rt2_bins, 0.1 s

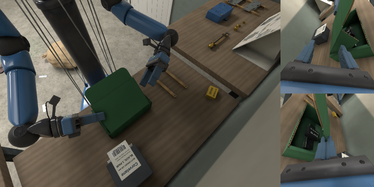R 458 -93 113, 20 93 -31, 61 13 78, 4. L 448 126 132, 45 -86 -26, -62 -10 -78, 66. Base. Camera 693 -62 586, -42 26 -87, 57 82 -3

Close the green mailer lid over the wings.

0 128 128 128 128 128 128 254 131 128 141 138 140 135 76 128 128 128
